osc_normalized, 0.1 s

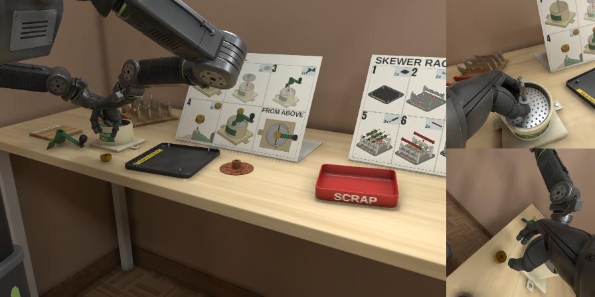R 375 -37 88, 2 14 -99, 19 97 14, 39, tips 12 14 104, 20 65 105, 5 65 105, -8 34 55, -18 33 50. L 514 14 68, -10 -50 -86, -97 22 -2, 17, tips 12 -23 105, 20 -53 106, 5 -52 106, -8 -35 47, -18 -35 43. Base. Camera -611 -636 417, 91 25 -33, 25 -97 -3

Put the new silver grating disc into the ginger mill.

[0.000, 0.000, 0.000, 0.000, 0.000, 0.000, 0.04, 0.000, 0.000, 0.000, 0.000, 0.000, 0.000, 0.000, 0.000, 0.000, 0.000, 0.000, 0.000, 0.000, 0.000, 0.000, 0.000, 0.000, 0.000, 0.000, 0.000, 0.000, 0.49, 0.000, 0.012, 0.001, 0.002, -0.007, 0.000, 0.000, -0.009, -0.001, 0.000, 0.000, 0.000, 0.000, 0.000, 0.000, 0.000, 0.000, 0.000]
